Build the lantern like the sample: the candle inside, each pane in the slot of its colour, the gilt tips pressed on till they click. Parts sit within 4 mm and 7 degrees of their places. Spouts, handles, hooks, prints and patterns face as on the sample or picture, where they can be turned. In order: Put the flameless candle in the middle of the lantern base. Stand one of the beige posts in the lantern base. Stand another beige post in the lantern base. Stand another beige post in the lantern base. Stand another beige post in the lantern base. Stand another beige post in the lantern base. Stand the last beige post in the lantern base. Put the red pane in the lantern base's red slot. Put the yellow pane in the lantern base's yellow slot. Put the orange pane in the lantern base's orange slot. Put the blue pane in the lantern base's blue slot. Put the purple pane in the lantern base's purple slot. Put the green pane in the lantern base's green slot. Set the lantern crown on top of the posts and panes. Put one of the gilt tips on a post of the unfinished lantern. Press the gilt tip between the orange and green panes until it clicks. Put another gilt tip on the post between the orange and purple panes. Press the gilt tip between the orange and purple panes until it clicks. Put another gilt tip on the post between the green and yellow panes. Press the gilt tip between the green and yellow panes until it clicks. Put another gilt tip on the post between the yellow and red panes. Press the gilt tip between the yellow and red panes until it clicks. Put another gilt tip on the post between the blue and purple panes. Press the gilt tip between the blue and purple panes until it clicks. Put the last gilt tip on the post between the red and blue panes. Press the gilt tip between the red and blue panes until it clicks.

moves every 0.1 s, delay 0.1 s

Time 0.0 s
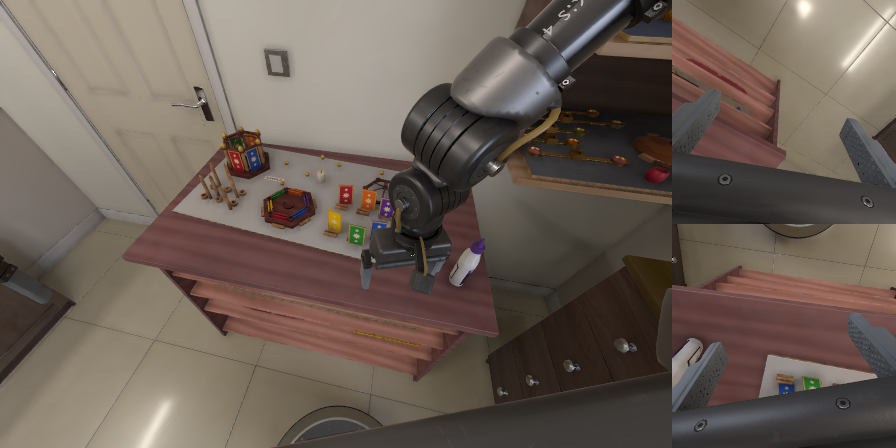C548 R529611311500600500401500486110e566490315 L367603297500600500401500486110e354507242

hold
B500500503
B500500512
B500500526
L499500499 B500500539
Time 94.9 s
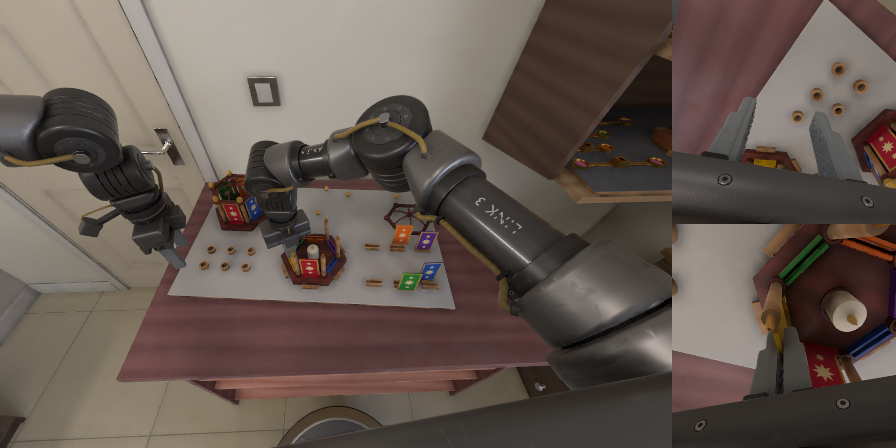C548 R471648352500600500589500545005e522552330 L418619332500600500467500595050e375528294

hold
R500497499
R500492499
R501483500
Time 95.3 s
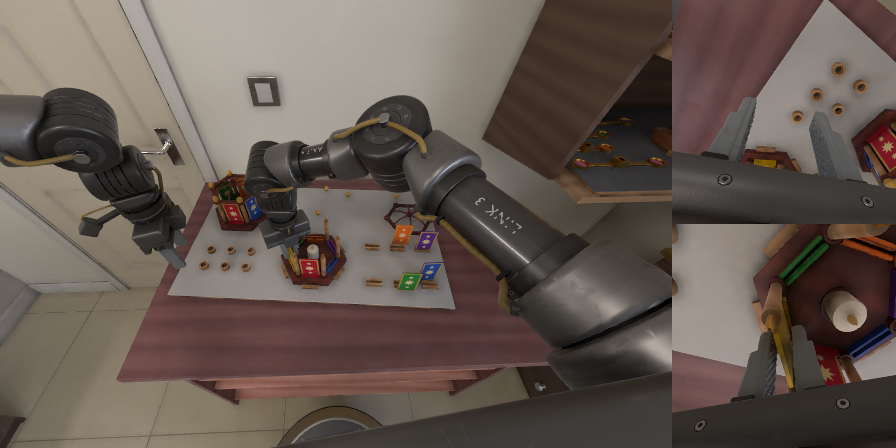C548 R471648352500600500589500545016e522552330 L418619332500600500467500595050e375528294

R501473500
R504464501500498500500
R508459502500496500504
R518463505500493500500
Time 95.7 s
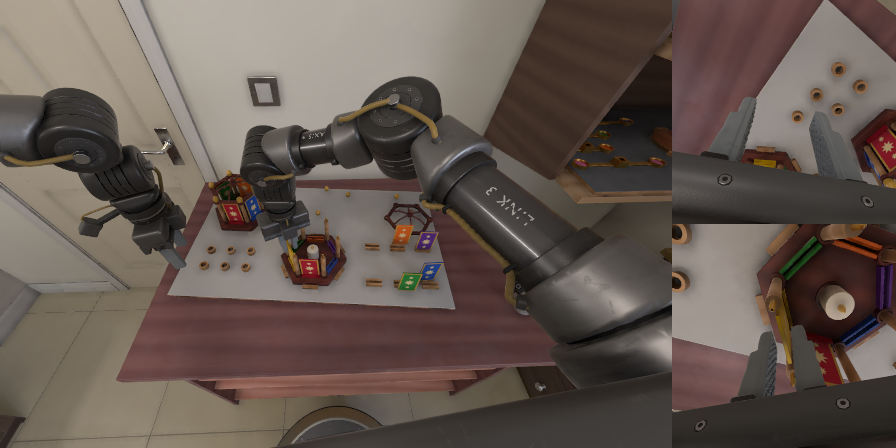C548 R471639352500600500589500546016e524545330 L418619332500600499467501595050e375528294

R527470507500490500500
R538482510499486500500
R546492513499483500500
R551502514499481500500
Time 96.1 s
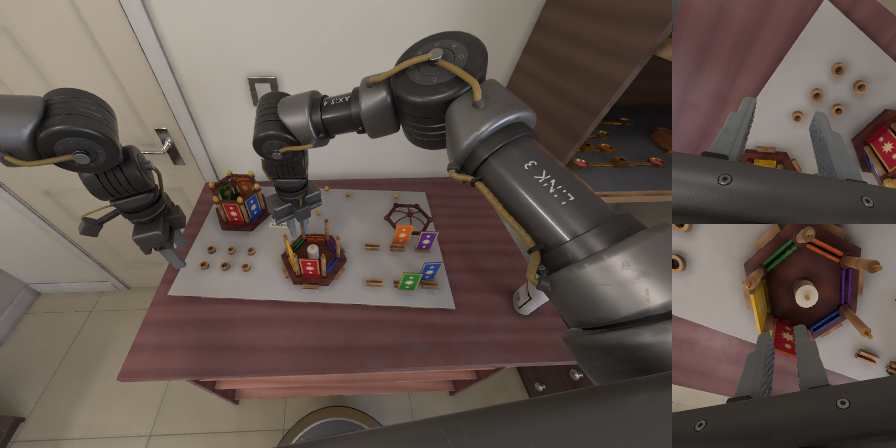C548 R481627355500600500582500557020e534535333 L418619332500600500467501595050e375528295

R553507514500480500500
R553510514500479500500
R554511515500479500500
R554511515500479500500e539497503
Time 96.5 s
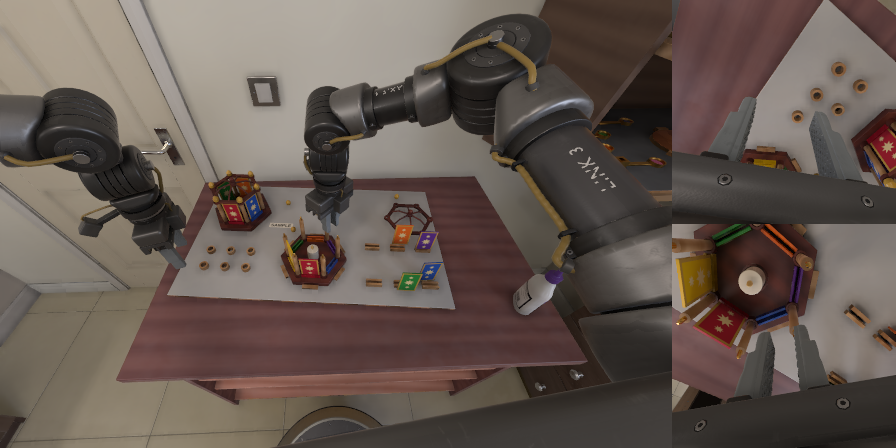C548 R500629360500600500565500576020e552533337 L418619332500600500467501595050e375528294

R554511514500480500500e537496501
R554510515500480500500e539503501
R553510514500480500500e543509500
R551511514500480500500e541516500
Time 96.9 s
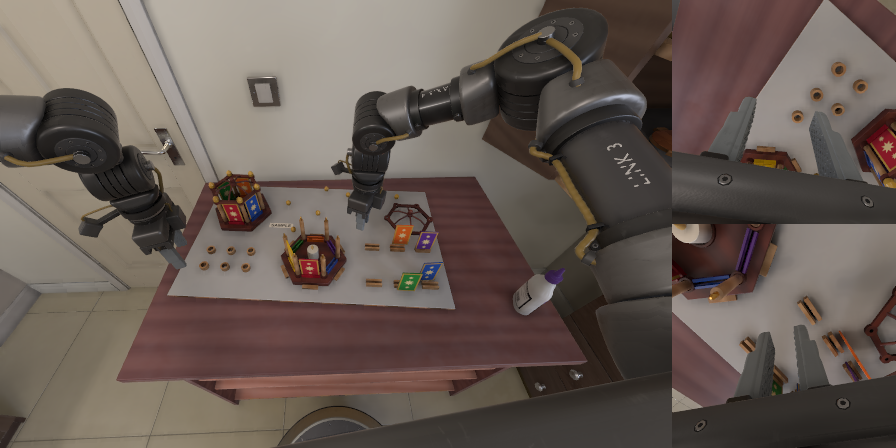C548 R521633365500600500541500591020e567532337 L418619332500600500467500595050e375528295

R548510513500481499500e536512498
R543509512500483499500e531511497
R536507510501486500500e526511497
R529505507500489500500
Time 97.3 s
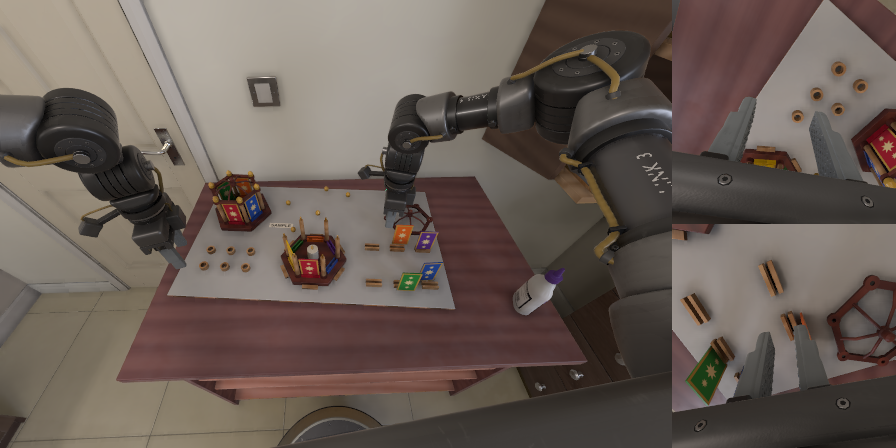C548 R540637371500600500517500598020e581537337 L417619332500600500467500595050e375528294

R523504506500491500500
R517503505500493500500
R511502503500495500500
R506501501
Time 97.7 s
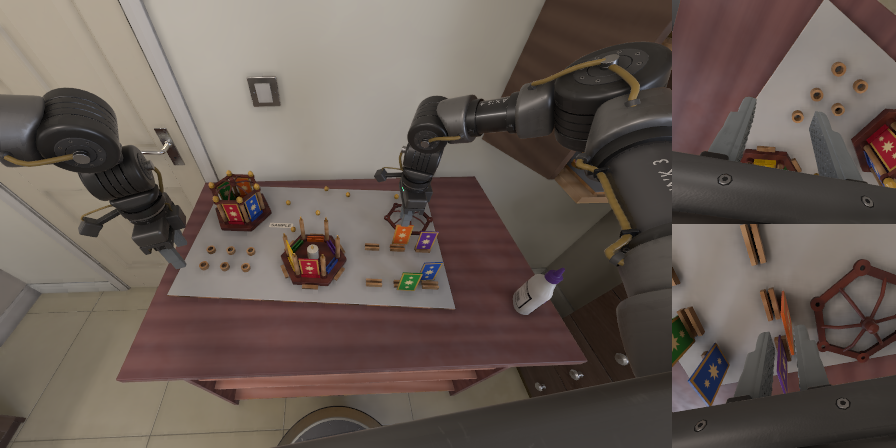C548 R550639373500600500504500600020e588539336 L418619332500600500467500595050e375528295

hold
hold
hold
R499503500500501500500
R499508500500502500500
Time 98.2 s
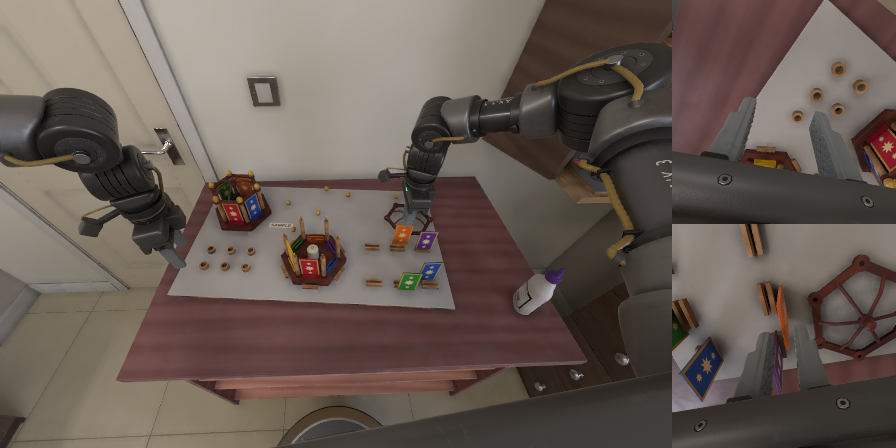C548 R551639374500600500502500600020e589539335 L418619332500600500467500595050e375528295

R499517499500502500500
R500524500500502500500
R500526500
R500522500
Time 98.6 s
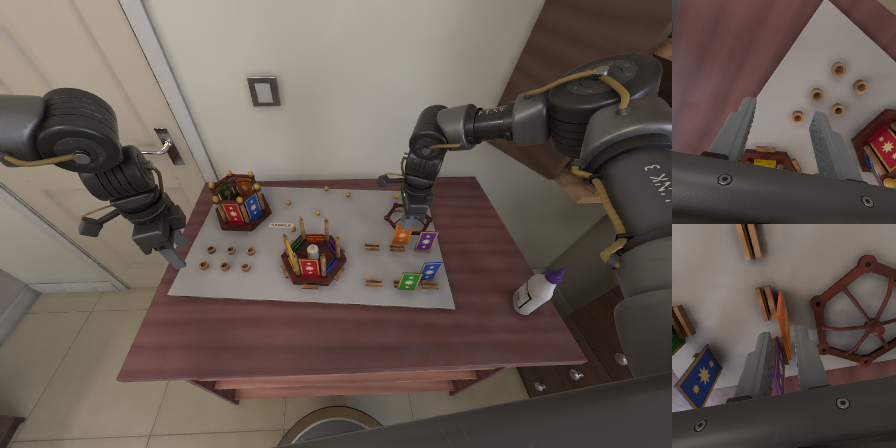C548 R551645373500600500504500600020e588543336 L418619332500600500467500595050e375528295

R500516500
R500510500501500500500
hold
hold
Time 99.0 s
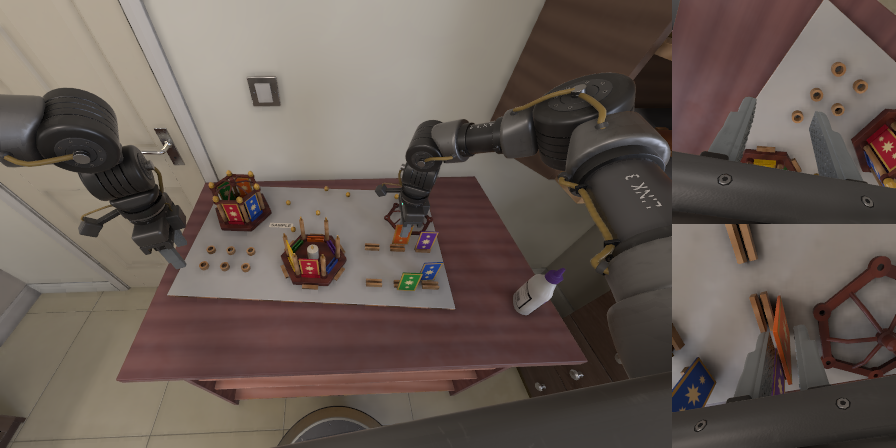C548 R551652373500600500505500600020e587548337 L418619332500600500467500595050e375528294

hold
R500500500500500500480
hold
hold
hold
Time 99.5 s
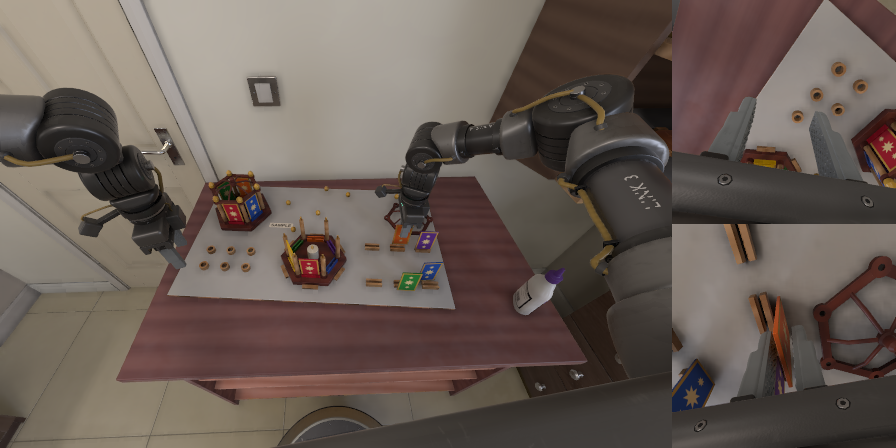C548 R551652374500600500505500600009e587548337 L418619332500600500467500595050e375528294

R500499499
R500495499
R500489500
R500479500
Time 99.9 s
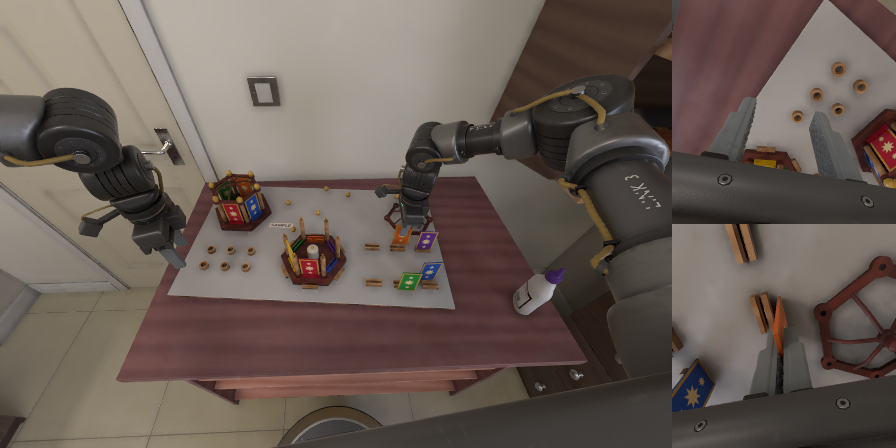C548 R551652373500600500505500600003e587548337 L418619332500600500467501595050e375528294

R499471500e507487497
R493466500e502486498
R484468499
R470469500
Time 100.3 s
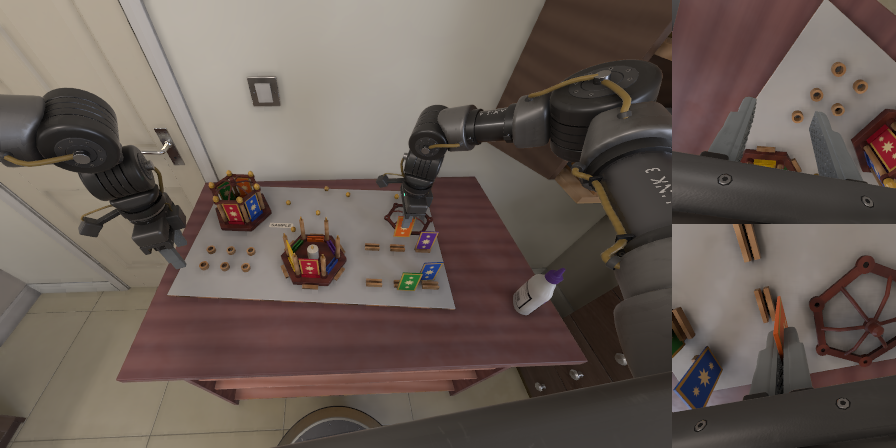C548 R550642374500600500505500600003e589543336 L418619332500600500467501595050e375528295

R458470500
R449471501
R446473500
R444475500e450483501
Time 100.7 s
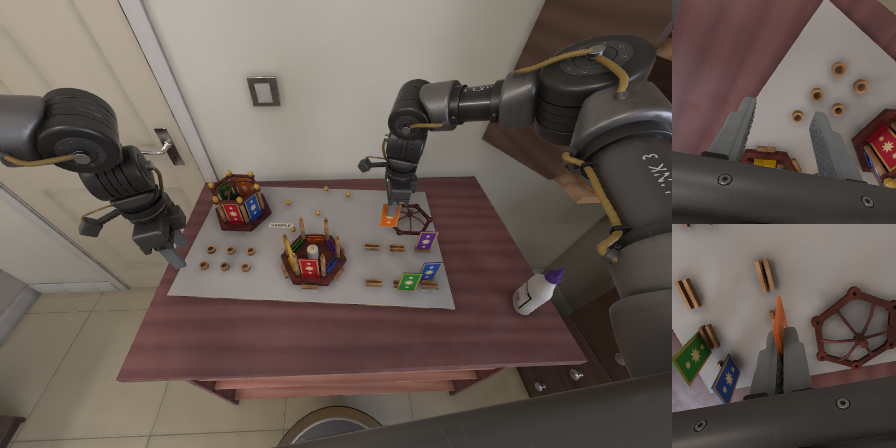C548 R536630374500600500505500600003e579536337 L418619332500600500467500595050e375528294

R445476500
R444476501
R445477500
R446478500
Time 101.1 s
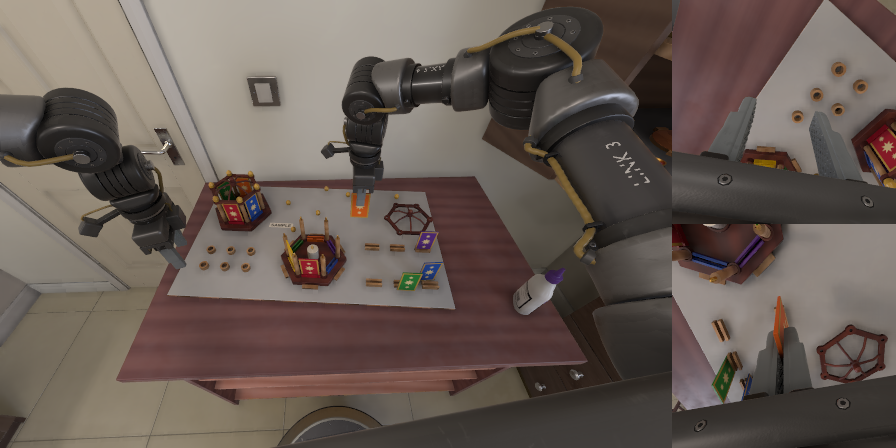C548 R514620374500600500505500600003e560531337 L418619332500600500467500595050e375528295

R450480500
R456483501
R464489500
R473502500
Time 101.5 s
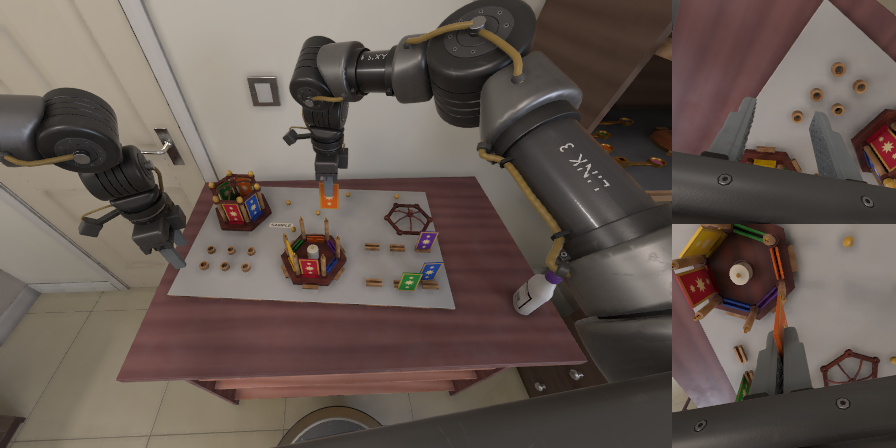C548 R495613374500600500505500600003e540529333 L418619332500600500467500595050e375528294

R480517500
R488535501
R494546501
R498551501
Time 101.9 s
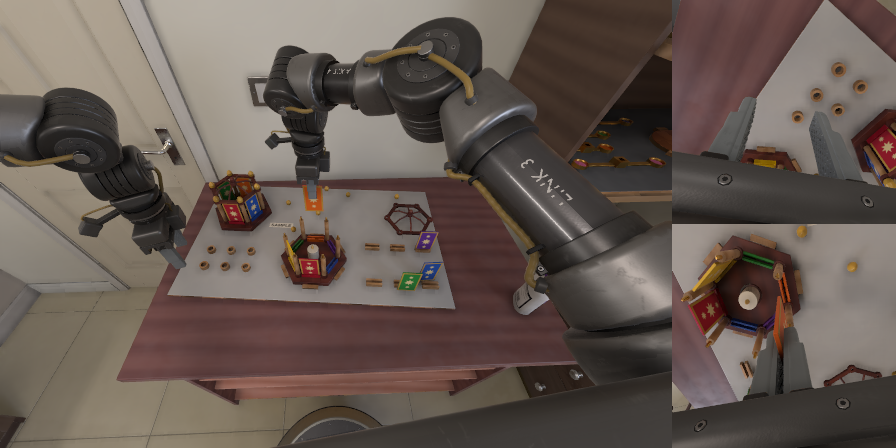C548 R486618374500600500505500600003e529534331 L418619332500600500467500595050e375528295

R500549501
R500542500
R500533499
R500522499
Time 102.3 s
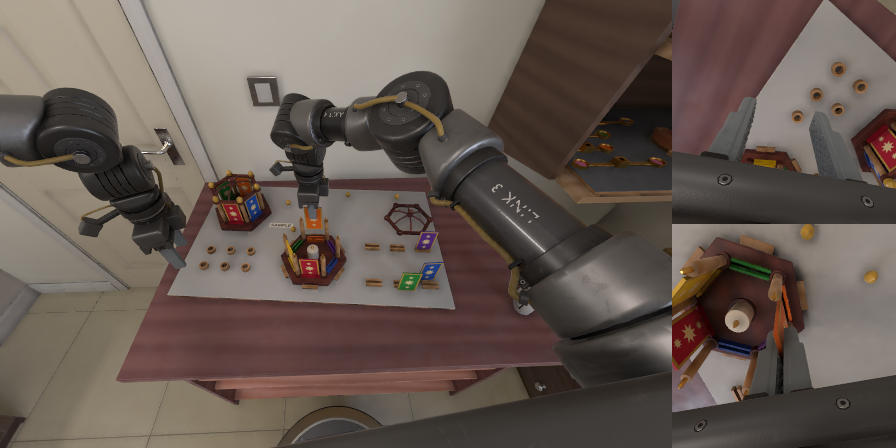C548 R486636374500600500505500600003e527547332 L418619332500600500467501595050e375528294

R500514500
R501507501500501500500
R501502500
hold
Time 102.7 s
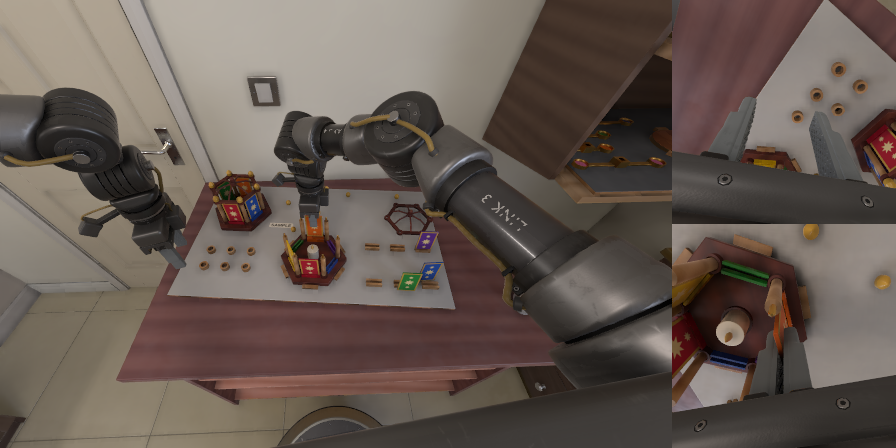C548 R486643374500600500505500600003e526552332 L418619332500600500467500595050e375528294

hold
hold
R500501500
R500503500
R500504500
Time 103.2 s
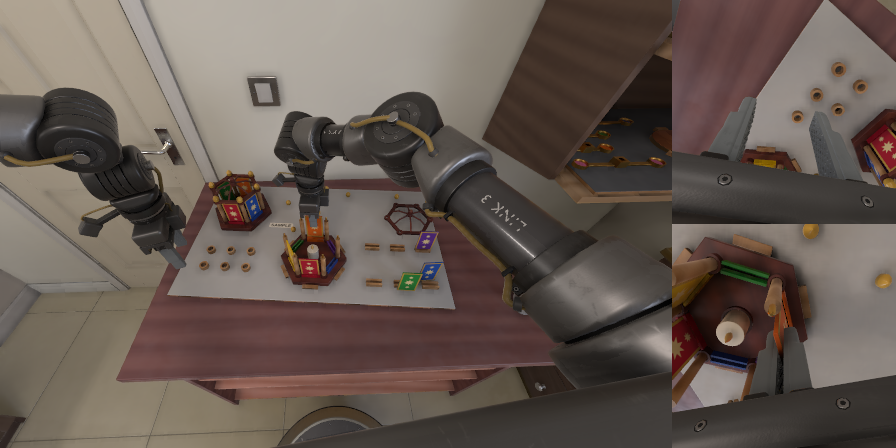C548 R486643374500600500506500600003e526552332 L418619332500600500467500595050e375528295

R500505500
R500505500
R500506500
R500505500
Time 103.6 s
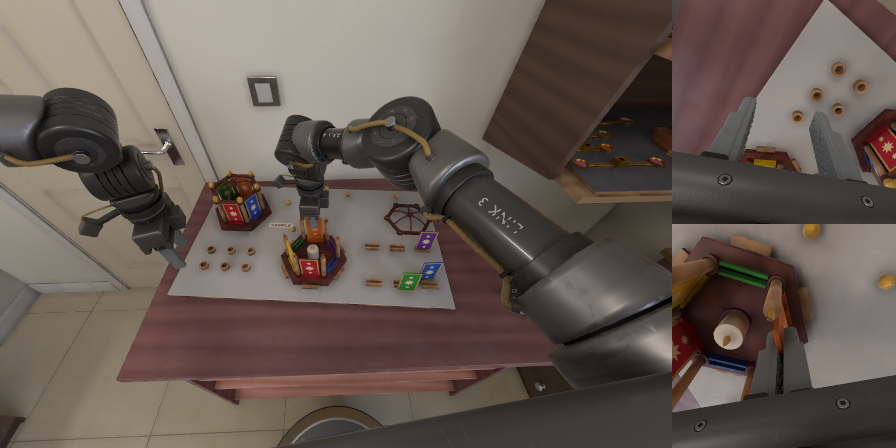C548 R486645374500600500506500600003e526553332 L418619332500600500467501595050e375528294

R500505500
R500505500
R500506500
R500506500
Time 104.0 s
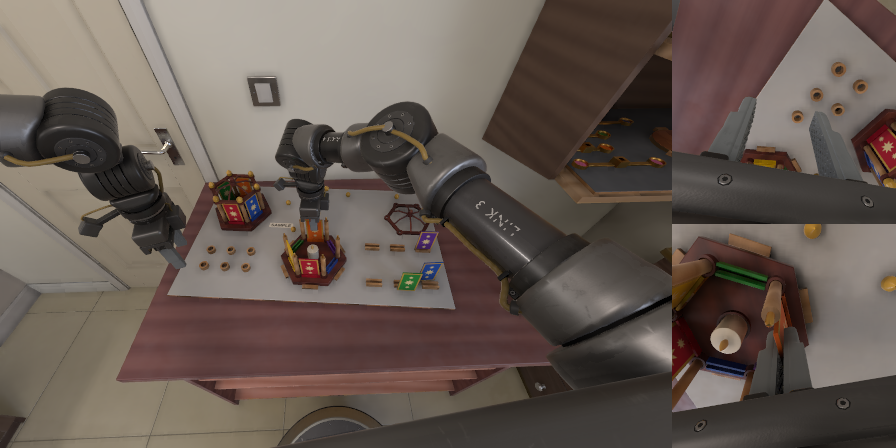C548 R486647374500600500506500600003e525555332 L418619332500600500467500595050e375528295

R500506500
R500505500
R500500500
hold
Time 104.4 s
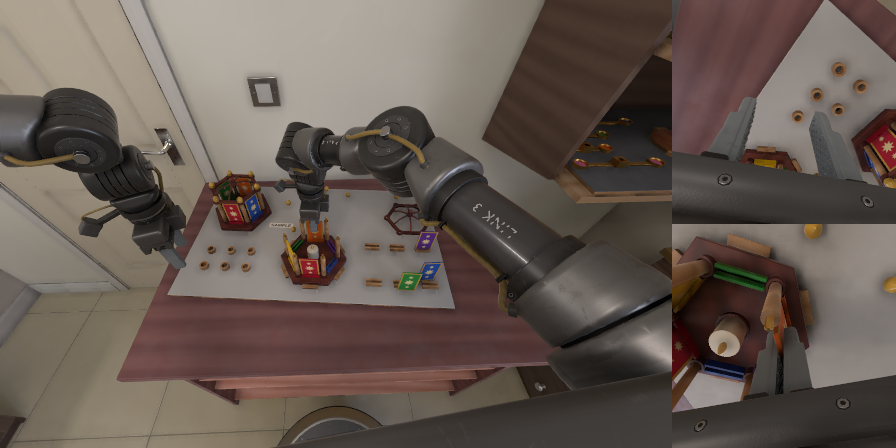C548 R485648375500600500506500600003e525556332 L418619332500600500467500595050e375528295

hold
hold
hold
hold
